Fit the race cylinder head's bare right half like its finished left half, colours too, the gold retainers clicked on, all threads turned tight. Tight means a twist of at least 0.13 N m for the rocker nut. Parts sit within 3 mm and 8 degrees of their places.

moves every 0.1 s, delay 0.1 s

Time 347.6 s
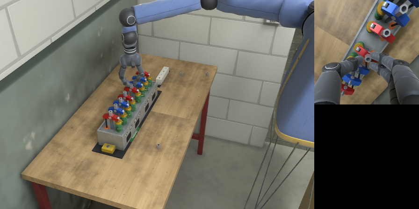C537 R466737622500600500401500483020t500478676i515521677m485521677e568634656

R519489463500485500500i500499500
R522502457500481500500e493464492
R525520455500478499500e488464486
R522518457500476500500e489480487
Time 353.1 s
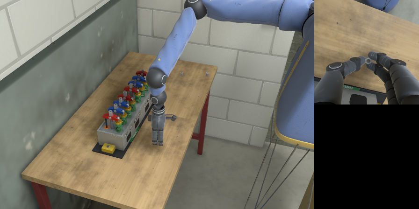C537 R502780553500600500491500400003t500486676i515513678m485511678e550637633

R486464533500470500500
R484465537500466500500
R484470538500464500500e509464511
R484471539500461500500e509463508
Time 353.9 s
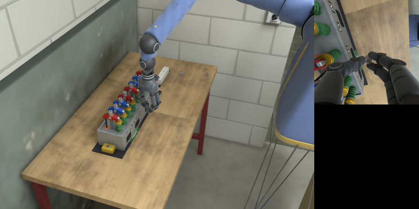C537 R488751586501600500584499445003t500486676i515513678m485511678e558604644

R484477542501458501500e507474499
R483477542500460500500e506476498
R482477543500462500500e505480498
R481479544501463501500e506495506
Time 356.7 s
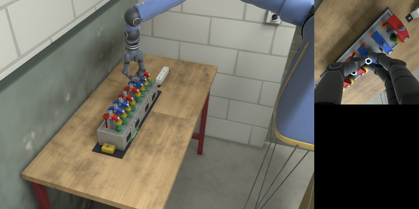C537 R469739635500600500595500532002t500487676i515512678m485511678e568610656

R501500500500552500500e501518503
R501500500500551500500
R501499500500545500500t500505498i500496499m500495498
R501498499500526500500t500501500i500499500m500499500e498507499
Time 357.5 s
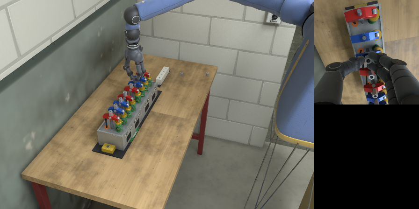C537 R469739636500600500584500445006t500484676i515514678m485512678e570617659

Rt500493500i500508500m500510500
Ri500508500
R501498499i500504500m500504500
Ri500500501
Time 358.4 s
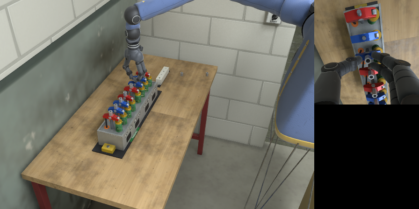C537 R470739636500600500584500445022t500477676i515522678m485522678e571617659

R523499501
R525499498500501500500e513498512
R521499490e507499506
R512499481t500505499
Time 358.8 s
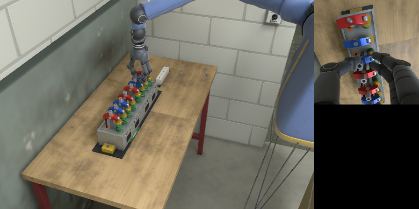C537 R477739636500600500583500445026t500473677i515522678m485522678e576616664

R503499476t500506499
R490497477
R482500485500499499500
R480501497t500497501
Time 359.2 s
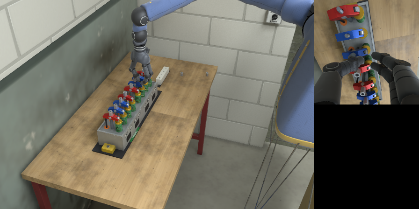C537 R477739628500600500583500444017t500482675i515522678m485522678e575616663

R483501508t500495501
R493500516t500495501
R502499519t500495502
R511498518t500497501
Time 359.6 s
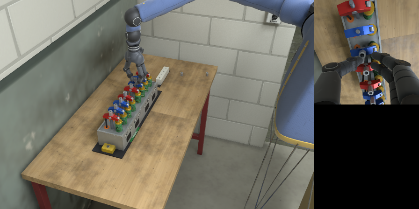C537 R471739630500600500584499445020t500479676i515522678m485522678e570617659

R517498511
R520498500
R518498490t500504499
R511499482t500504499
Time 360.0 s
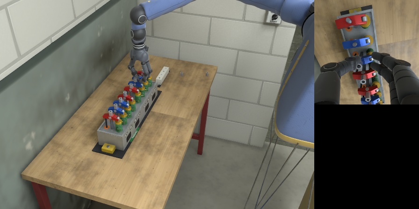C537 R478739636500600500583500445026t500473678i515522678m485522678e576617664

R502499477t500505499e493501493
R491499477e485501487
R482499485
R479499498t500496501
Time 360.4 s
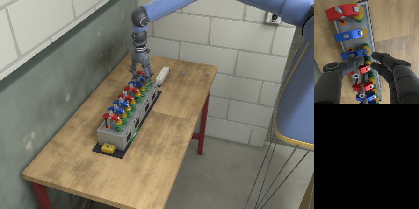C537 R477739628500600500583500445017t500482675i515522678m485522678e575617663

R483503508t500495501
R492499517t500494502
R502498519t500494502
R511498518t500496501
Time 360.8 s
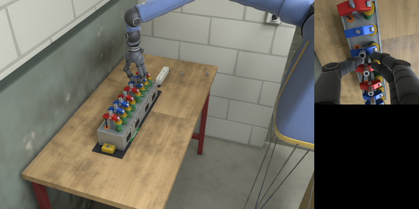C537 R471740630501600500584499445021t500478676i515522678m485522678e570617659

R517498511
R519498500t500502499
R518498489t500504499
R511498482t500504499
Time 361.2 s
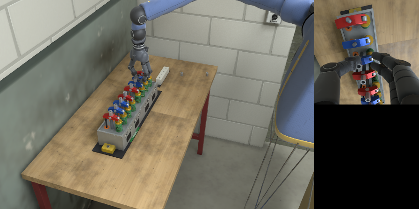C537 R478740636500600500583500445027t500472678i515522678m485522678e576617664

R502499477t500505499
R490499478t500504499
R481500485
R479500498t500497501e483501484
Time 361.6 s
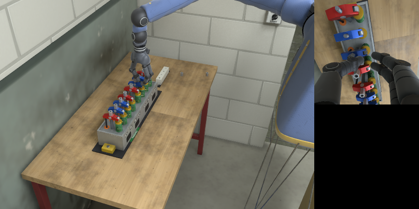C537 R479740629500600500583500444018t500481675i515522678m485522678e575617663

R481500509t500495502
R487499520t500493502
R493498523t500493502
R498498516
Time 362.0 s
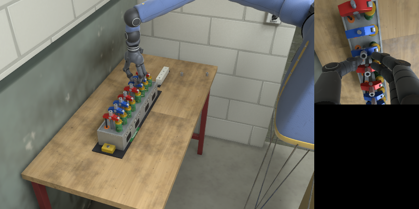C537 R470740631501600500584499445020t500479676i515522678m485522678e570617658

R500497505t500499500
Rt500501499
hold
Rt500502500
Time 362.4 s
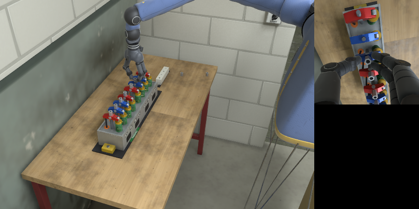C537 R470740636500600500583500445023t500476677i515522678m485522678e570617659

hold
hold
R501500499
R500499499
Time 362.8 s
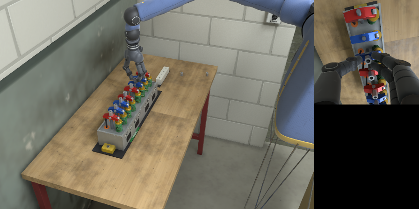C537 R470740636500600500583500445022t500477677i515522678m485522678e570617659

hold
hold
hold
R513499500
R524499500
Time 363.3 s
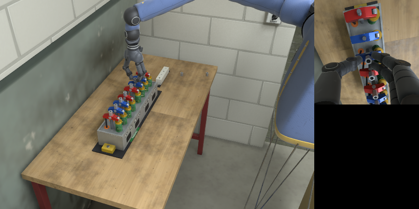C537 R469740636500600500583500445022t500477677i515522678m485522678e570617658

R526498497
R521498490
R512498481
R503499476t500504498
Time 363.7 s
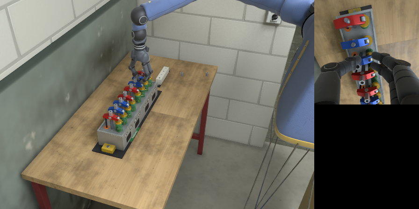C537 R478740636500600500583500445025t500474678i515522678m485522678e577617665

R491499478
R482500485t500499500
R479500497t500497501
R482500507t500495502e487501487
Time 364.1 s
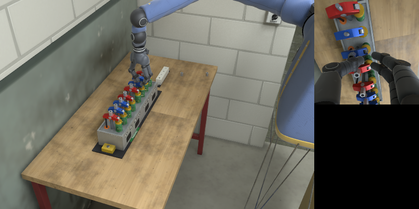C537 R476740628500600500583500445017t500482674i515522678m485522678e573618661

R491500516t500494502
R500499519t500493502
R510498519t500494502
R517499513t500499501
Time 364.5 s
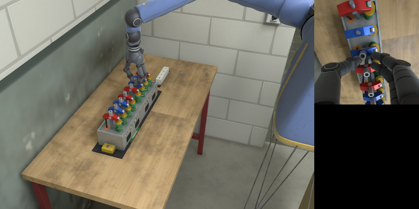C537 R471740632500600500584500445024t500475677i515522678m485522678e571617659

R519498502t500502500
R518498492t500504499
R512498483t500504499
R506499478t500505499
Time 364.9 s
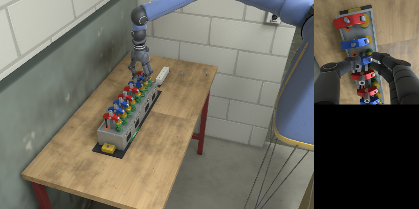C537 R478740636500600500583500445027t500472678i515522678m485522678e577617664

R504499480t500505499
R505499489
R505499509
R501499525t500499500
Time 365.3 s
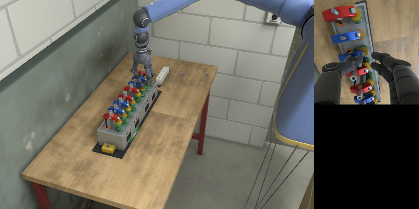C537 R481740629500600500583500445021t500478677i515522678m485522678e577617664

R489498526
R478498517e484501486
R472499500
R474498487
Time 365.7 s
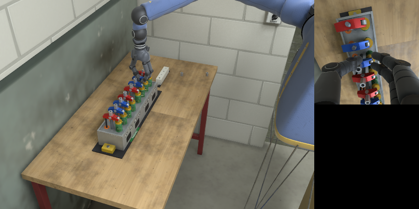C537 R477741639500600499583499445022t500477677i515522678m485522678e576617664

R484497487
R496498495
hold
hold
